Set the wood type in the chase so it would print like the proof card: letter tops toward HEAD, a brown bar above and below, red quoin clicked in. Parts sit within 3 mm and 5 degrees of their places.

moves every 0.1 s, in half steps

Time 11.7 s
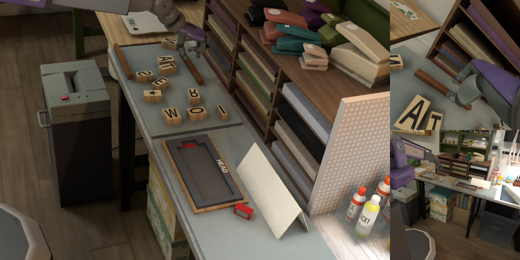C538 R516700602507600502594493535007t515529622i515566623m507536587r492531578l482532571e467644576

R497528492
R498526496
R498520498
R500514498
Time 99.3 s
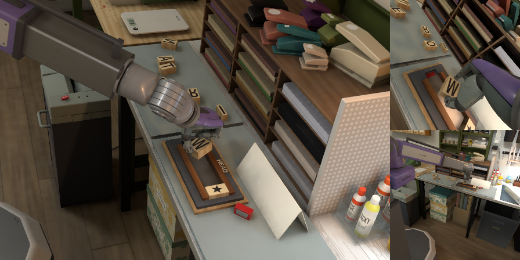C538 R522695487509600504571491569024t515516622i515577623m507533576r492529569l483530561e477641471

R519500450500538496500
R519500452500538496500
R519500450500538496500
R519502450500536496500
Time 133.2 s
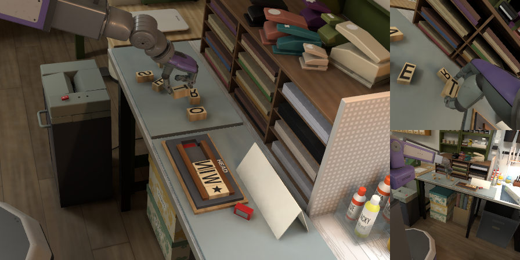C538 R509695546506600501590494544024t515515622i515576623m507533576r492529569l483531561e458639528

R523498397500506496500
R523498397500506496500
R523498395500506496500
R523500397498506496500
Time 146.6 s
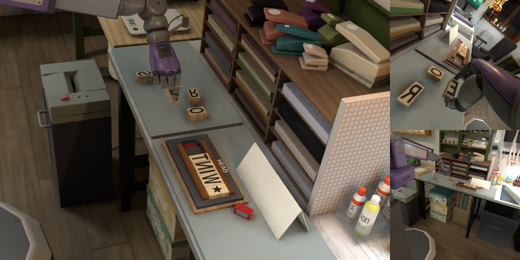C538 R503695542513599500533495406024t515515622i515576623m507533577r492529570l483530561e462640560

R512498459498462500500
R512498460498462498500
R514498460498464498500
R514498458498464498500
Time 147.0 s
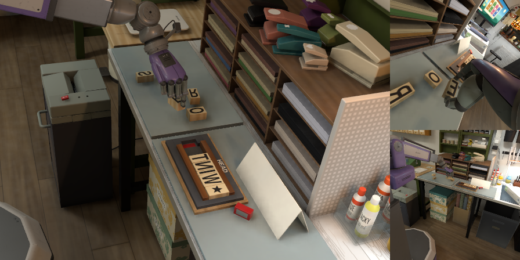C538 R506695534512599501558494419024t515515622i515576623m507533577r492529570l483530561e458640548

R512498459500462498500
R512498459500462498500
R512498459498462498500
R512500460498464498500
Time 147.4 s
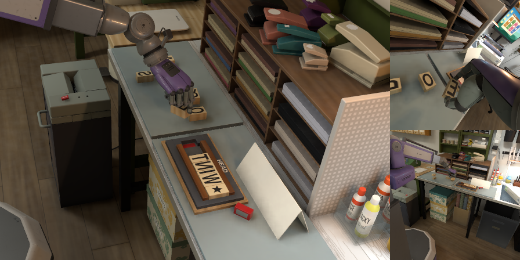C538 R509695525512599504579493440024t515515622i515576623m507533577r492529570l483530561e455640534

R514500460500462498500
R514498460500462498500
R512498459500462498500
R512500459498462498500
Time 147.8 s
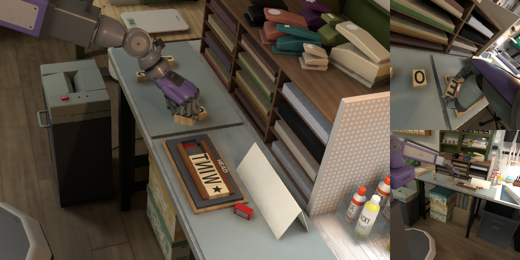C538 R512695516512599507593492465024t515515622i515576623m507533577r492529570l483530561e455640520

R512500460498462498500
R514500460500462498500
R514498460500462498500
R514498460500462498500
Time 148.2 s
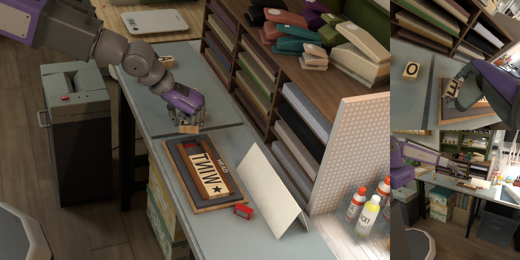C538 R515695508510599509599490493024t515515622i515576623m507533577r492529570l483530561e458641505

R512500460500462498500
R512502460500462498500
R514500462500462496500
R514500462500462496500
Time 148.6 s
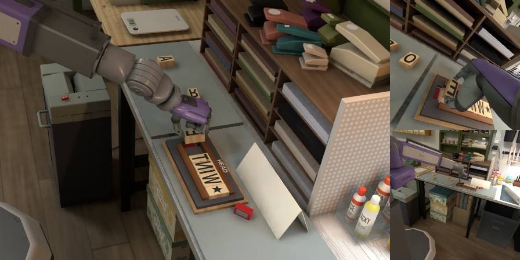C538 R518696499509599512597488521024t515515622i515576623m507533577r492529570l483530561e463642490

R510504465500470498500
R509504471500480500500
R506504481500488500500
R501504492
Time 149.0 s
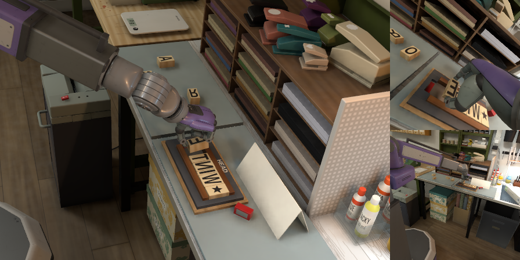C538 R520697494508599513593488534024t515515622i515576623m507533577r492529570l483530561e468643481

R500502498
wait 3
Rt501508499m500500499r500500497
hold
R498498502
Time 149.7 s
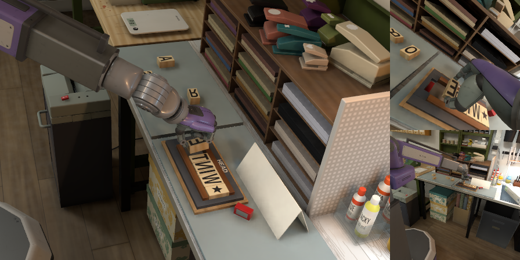C538 R520697494508599513593488534024t515515622i515576623m507533576r492529569l483530561e468643480

hold
hold
hold
R498508500
R498516500500502500500
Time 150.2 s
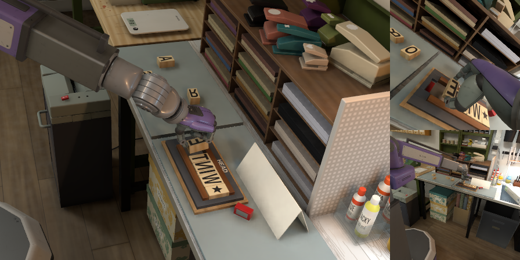C538 R520698494508599513593488534024t515515622i515576623m507533576r492529569l483530561e468644481

R498514500
R498508500
R496502500
R494500499
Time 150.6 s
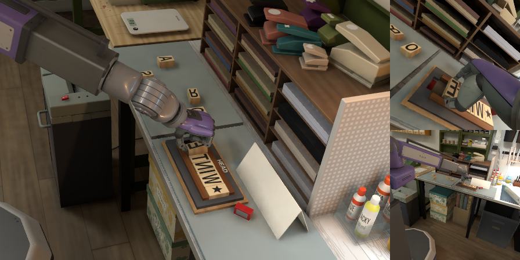C538 R520700494508599513594488533024t515515622i515576623m507533576r492529569l483530561e467646481

R498502500497500506500
R502504500495500513500
R506504499494500515500
R508504497496500515500
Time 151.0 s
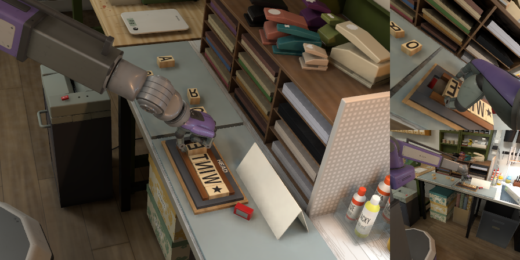C538 R519701494502599511594494533024t515515622i515576623m507533576r492529569l483530561e471645482

R506504495
R504504496502500504500
hold
hold
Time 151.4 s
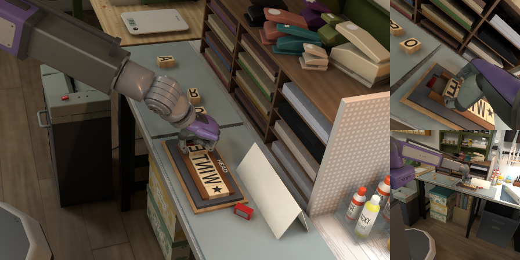C538 R520702493496599511594500533024t515515622i515576623m507533576r492529569l483530561e474645481

hold
R498500500t500504500i500496500r500500499l500500501
Rt501500500i500499500r500500501l499500500
R500502500t500499500i500501500r499500500l501500500
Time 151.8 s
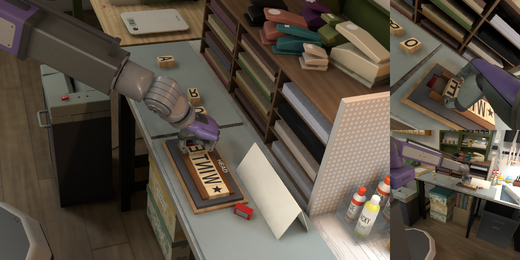C538 R520702493496599511594500533025t515514622i515576623m507533576r492529569l483530561e474645481

Rr500500499l501500500
Rt500499500i500501500r500500499l501500500
R498496500t500499500i500501500
R498484500t500495500i500504500
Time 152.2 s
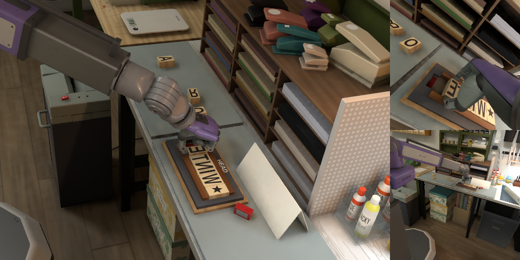C538 R520702493496599511594500533027t516513622i515578623m507533576r492529569l483530561e474645481

R498474502500502500500i500505500m500500501r500500501l500500501
R500470514500510500500t500498500i500505500m500501506r500501503l500501505
R499472526500520500500t500501500m499502508
R496480537498528498500m499503508r499501503
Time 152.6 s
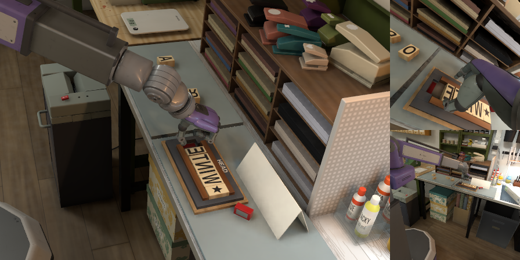C538 R520697496497599511597500526034t516510622i515583623m507534581r492530572l483531564e472640485

R495488547498534498500i500501500m500502505r499501503l500500502
R497494549498536500500r499501503l500500502
R497496549498536500500m500501502r500501503l500501502
R497496549496536500500l500501502
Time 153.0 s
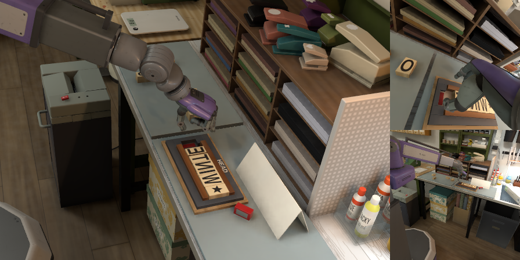C538 R520695506500600509600500500034t516511622i515584623m507536585r491531576l482531566e468639500

R495498549496538500500r500500502l500501502
R497500549498538500500l500501504
R497498549498536500500
R497498549498536500500
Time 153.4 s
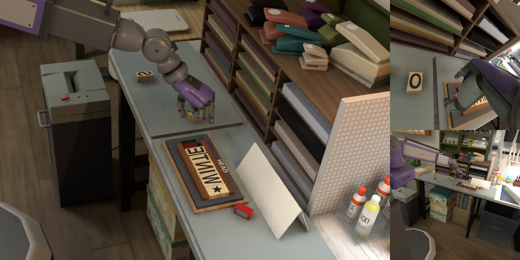C538 R519695517502600507596500472035t516511622i515584623m506536586r491531578l482532570e467638517

R497498549498538500500
R497500549498538500500
R497498549498538500500
R497498547498536502500
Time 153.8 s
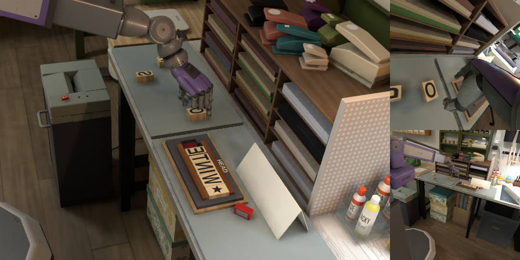C538 R519695528503600504584500446035t516511622i515584623m506536586r491531578l482532570e468639533

R497498549498536502500
R497500551498536502500
R497500549498536502500
R499500548498538502500
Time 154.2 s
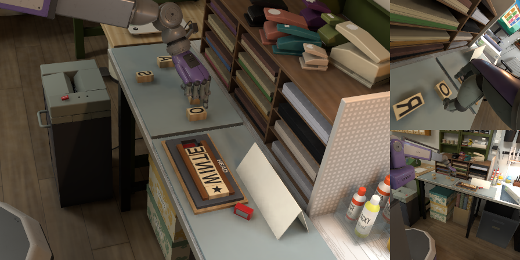C538 R519695539503600502567500425035t516511622i515584623m506536586r491531578l482532570e473639549

R499500548498538502500
R497500547498536502500
R497502547500536504500
R497504549500536504500
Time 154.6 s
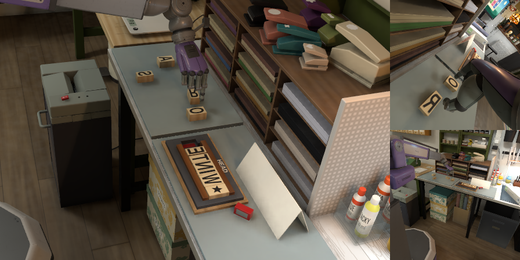C538 R518696549502600501543500410035t516511622i515584623m506536586r491531578l482532570e480640563

R499504546498534502500
R498506540500528502500
R497508530500520502500
R498506518500510502500
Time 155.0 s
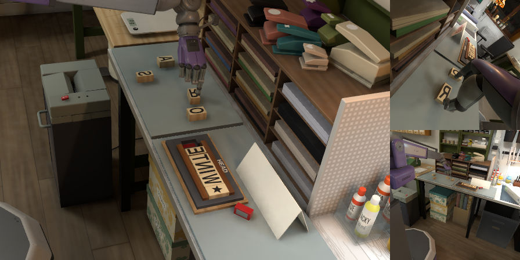C538 R518698558500600500522500403035t516511622i515584623m506536586r491531578l482532570e486641574

R499504508
R498502500
hold
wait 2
R500498498
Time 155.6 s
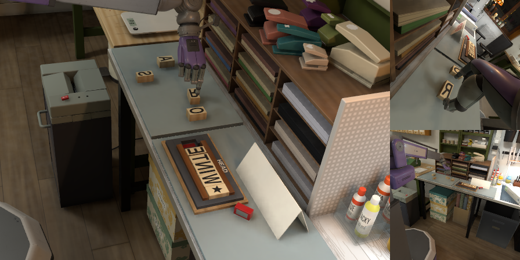C538 R518699560500600500521500402035t516511622i515584623m506536586r491531578l482532570e486642576

R500498496
R500498496
hold
R500498498
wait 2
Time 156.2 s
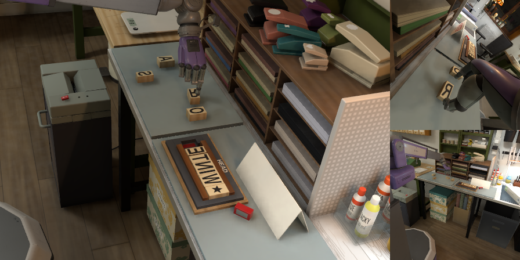C538 R518699559500600500521500402035t516511622i515584623m506536586r491531578l482532570e486642575

R498510500
R498524500
R498528500502502500500
R498524500
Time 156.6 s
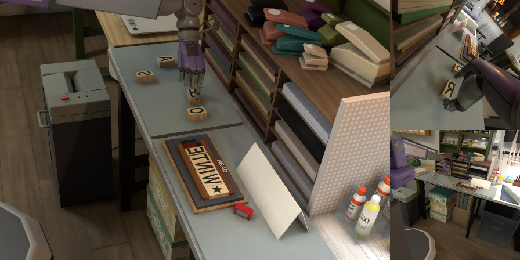C538 R518703559500600500521500402035t516511622i515584623m506536586r491531578l482532570e487646575

R500516498
R500508498
hold
hold
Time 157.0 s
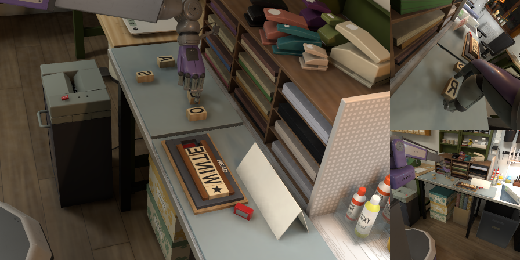C538 R518706559500600501520501402035t516511622i515584623m506536586r491531578l482532570e487648575

hold
Rt500503500i500497500
Rt500505500i500496500
Ri500496500
Rt499503500i499495500
Ri499494500
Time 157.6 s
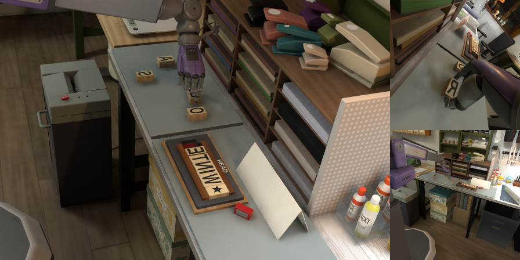C538 R518705559500600501520501402027t515515622i515579623m506536586r491531578l482532570e487648575

Ri500495500
Rt500499500i500499500
Rt501505499i501496500m500499498r500499497l500500499
R498492498m500498496r500499496l501499496
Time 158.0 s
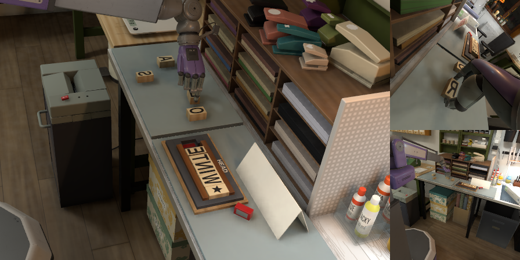C538 R518705559500600501520501402026t515515622i515577623m506536585r491531578l482532569e487648575

R498480498t501507499i501494500m500498496
R500466496500496500500t500506499m500498496r500499496l501499496
R499456490498488500500m500498496r500499496l501499496
R500458478498480498500i500494499m500499496r500499496
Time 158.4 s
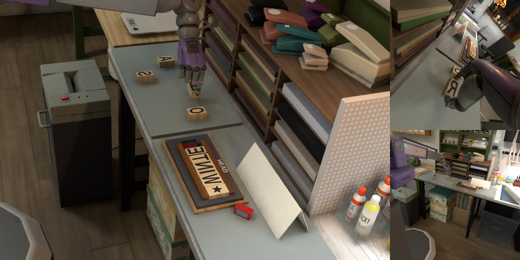C538 R518698558500600500526500404024t515516622i516577623m506533580r491530573l483531564e486643574

R498472466498470498500m500499496r500499496l501500497
R497484458498464500500
R497490456498462500500i500494500m500500497r500500497
R499494456496462498500
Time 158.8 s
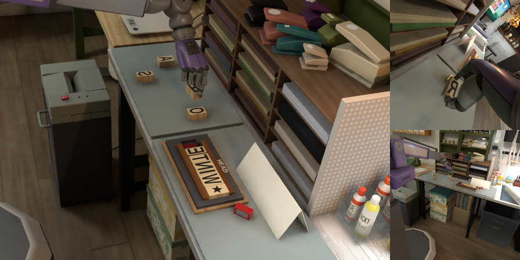C538 R518695549500600498551498414024t515516622i515577623m506533576r492529570l483531561e479639564

R499496456496462498500
R497498454498464498500r500500497
R497498456498464498500
R497498456498462498500
